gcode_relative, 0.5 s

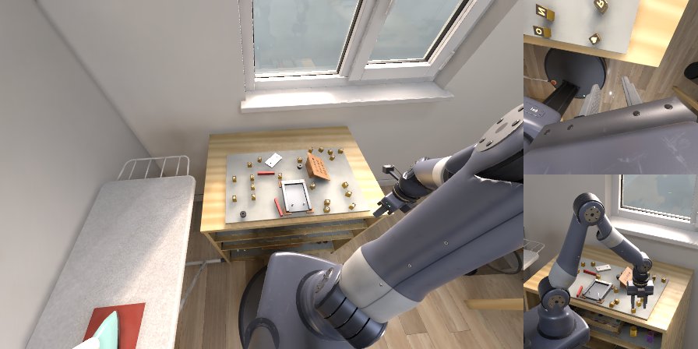R 382 -169 115, 0 0 -100, 74 -68 0, 41. Base. Head 15 55. Camera 10 171 724, 56 15 -82, 26 -97 0

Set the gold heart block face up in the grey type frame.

G91 G1 X29.1 Y44.9 Z-45.4 A-0.2 B0.1 C11.7 S40.5
